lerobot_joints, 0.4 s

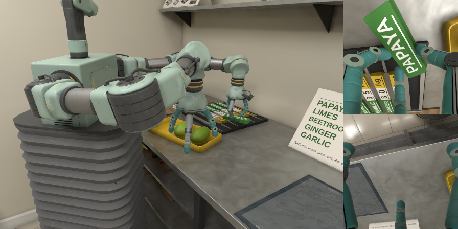R joints 99 31 -83 111 -120 122 130, 440 -110 187, 0 0 -100, 0 100 0, 142, tips 0 -82 147, 71 41 147, -71 41 147. L joints 92 43 -90 71 -126 111 -121, 592 339 97, 0 0 -100, -40 -92 0, 38, tips 0 33 146, 20 -14 145, -19 -14 145. Torso joints 348. Base. Camera 523 -796 523, -19 91 -36, 98 20 0
{"right_j1.pos": 99.5, "right_j2.pos": 30.7, "right_j3.pos": -82.7, "right_j4.pos": 110.6, "right_j5.pos": -120.0, "right_j6.pos": 121.7, "right_j7.pos": 129.5, "right_grip.pos": 100, "right_thumb_x.pos": 0.0, "right_thumb_y.pos": -81.8, "right_thumb_z.pos": 146.7, "right_index_x.pos": 70.7, "right_index_y.pos": 40.8, "right_index_z.pos": 146.7, "right_middle_x.pos": -70.7, "right_middle_y.pos": 40.8, "right_middle_z.pos": 146.7, "left_j1.pos": 91.6, "left_j2.pos": 42.9, "left_j3.pos": -90.0, "left_j4.pos": 71.4, "left_j5.pos": -125.7, "left_j6.pos": 111.3, "left_j7.pos": -121.1, "left_grip.pos": 27, "left_thumb_x.pos": 0.0, "left_thumb_y.pos": 33.4, "left_thumb_z.pos": 146.4, "left_index_x.pos": 20.0, "left_index_y.pos": -13.7, "left_index_z.pos": 144.8, "left_middle_x.pos": -18.7, "left_middle_y.pos": -13.7, "left_middle_z.pos": 145.3, "t1.pos": 347.6, "forward.pos": 0.0, "left.pos": 0.0, "turn_left.pos": 0.0}

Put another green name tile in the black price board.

{"right_j1.pos": 99.5, "right_j2.pos": 30.7, "right_j3.pos": -82.7, "right_j4.pos": 110.7, "right_j5.pos": -120.0, "right_j6.pos": 121.7, "right_j7.pos": 129.6, "right_grip.pos": 100, "right_thumb_x.pos": 0.0, "right_thumb_y.pos": -81.8, "right_thumb_z.pos": 146.7, "right_index_x.pos": 70.7, "right_index_y.pos": 40.8, "right_index_z.pos": 146.8, "right_middle_x.pos": -70.7, "right_middle_y.pos": 40.8, "right_middle_z.pos": 146.8, "left_j1.pos": 90.6, "left_j2.pos": 40.0, "left_j3.pos": -92.3, "left_j4.pos": 71.9, "left_j5.pos": -122.7, "left_j6.pos": 106.7, "left_j7.pos": -139.2, "left_grip.pos": 16, "left_thumb_x.pos": 0.0, "left_thumb_y.pos": 21.5, "left_thumb_z.pos": 142.4, "left_index_x.pos": 14.8, "left_index_y.pos": -5.4, "left_index_z.pos": 141.8, "left_middle_x.pos": -15.4, "left_middle_y.pos": -7.0, "left_middle_z.pos": 143.3, "t1.pos": 347.6, "forward.pos": 0.0, "left.pos": 0.0, "turn_left.pos": 0.0}
